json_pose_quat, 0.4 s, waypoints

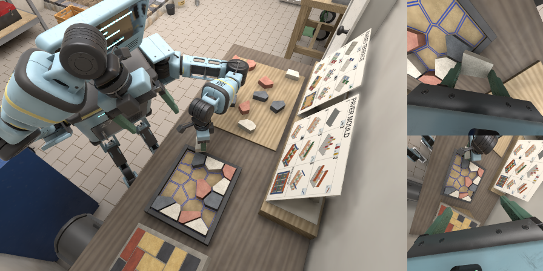R 471 12 495, 19 31 -93, 39 85 36, 110. L 402 213 105, 0 0 -100, -84 55 0, 62. Base. Camera 819 -101 927, -44 34 -83, 62 78 -1
{"right": {"position": [0.471, 0.012, 0.495], "rotation": [0.062, 0.213, 0.959, 0.175], "gripper": 0.110}, "left": {"position": [0.402, 0.213, 0.105], "rotation": [0.002, -0.476, 0.879, 0.001], "gripper": 0.062}, "base": [0.000, 0.000, 0.000]}

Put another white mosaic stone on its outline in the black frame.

{"left": {"position": [0.396, 0.149, 0.099], "rotation": [-0.002, -0.296, 0.955, 0.000], "gripper": 0.052}}
